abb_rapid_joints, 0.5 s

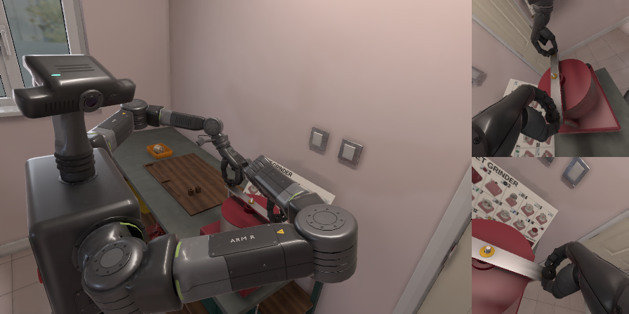R joints 106 33 -103 108 64 -79 88, 501 -107 285, 0 0 -100, 99 -16 0, 23, tips 14 27 124, 24 66 125, 6 65 125, -10 42 56, -22 42 51. L joints 105 47 -103 94 116 -53 -29, 497 146 288, 0 0 -100, -37 93 0, 24, tips 15 -27 124, 24 -65 125, 7 -66 125, -10 -43 56, -22 -42 50. Torso joints 383. Base. Camera -45 -549 812, 56 71 -43, 80 -59 8
T_ROB_R: MoveAbsJ [105.9,33.3,-102.6,108.1,64.1,-79.1,88.2], vmax, fine, tool0;
T_ROB_R: g_MoveTo 23.0;
T_ROB_R: Set_thumb [14.1,27.4,124.3];
T_ROB_R: Set_index [23.6,65.6,125.3];
T_ROB_R: Set_middle [5.6,65.3,125.1];
T_ROB_R: Set_ring [-10.0,42.2,56.2];
T_ROB_R: Set_little [-21.8,42.1,51.1];
T_ROB_L: MoveAbsJ [104.5,46.9,-103.4,93.6,116.3,-53.0,-28.9], vmax, fine, tool0;
T_ROB_L: g_MoveTo 24.1;
T_ROB_L: Set_thumb [15.1,-26.7,124.3];
T_ROB_L: Set_index [24.1,-65.4,125.2];
T_ROB_L: Set_middle [6.7,-66.3,124.9];
T_ROB_L: Set_ring [-10.0,-43.4,55.7];
T_ROB_L: Set_little [-21.8,-41.8,50.5];
Set_torso [382.5];
Set_base [0.0,0.0,0.0];

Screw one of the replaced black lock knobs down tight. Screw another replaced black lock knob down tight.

T_ROB_R: MoveAbsJ [109.6,13.2,-110.2,86.3,85.2,-104.1,136.2], vmax, fine, tool0;
T_ROB_R: g_MoveTo 8.4;
T_ROB_R: Set_thumb [18.1,51.2,116.4];
T_ROB_R: Set_index [21.9,54.4,121.5];
T_ROB_R: Set_middle [6.2,54.5,120.9];
T_ROB_R: Set_ring [-10.5,41.6,56.9];
T_ROB_R: Set_little [-21.1,41.3,51.5];
T_ROB_L: MoveAbsJ [95.9,29.3,-93.2,62.1,131.2,-94.4,-93.0], vmax, fine, tool0;
T_ROB_L: g_MoveTo 9.1;
T_ROB_L: Set_thumb [15.1,-48.7,117.3];
T_ROB_L: Set_index [22.1,-56.3,122.1];
T_ROB_L: Set_middle [5.7,-56.3,120.9];
T_ROB_L: Set_ring [-10.1,-43.7,55.6];
T_ROB_L: Set_little [-21.4,-41.8,50.4];
Set_base [0.0,-0.1,0.0];
